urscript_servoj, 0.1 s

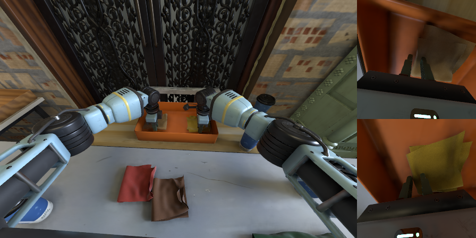R joints 105 6 -82 44 76 -84 -52, 649 -91 6, -2 0 -100, 100 0 -2, 22. L joints 106 15 -85 51 79 -83 126, 651 158 4, -2 1 -100, 100 0 -2, 22. Torso joints 361. Base. Head 3 45. Camera 211 4 515, 71 4 -71, 5 -100 0
servoj([1.8336, 0.0976, -1.4346, 0.7611, 1.3231, -1.4709, -0.9138]) # right
rq_move(204) # right
servoj([1.8461, 0.2664, -1.4911, 0.8864, 1.3778, -1.4425, 2.1950]) # left
rq_move(205) # left
set_torso([0.361])
set_base([0.000, 0.000, 0.0000])
set_head([0.0537, 0.7863])

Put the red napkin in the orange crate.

servoj([1.8559, 0.1152, -1.4637, 0.8010, 1.3723, -1.4960, -0.8902]) # right
servoj([1.8553, 0.2835, -1.4839, 0.9232, 1.3944, -1.4805, 2.2107]) # left
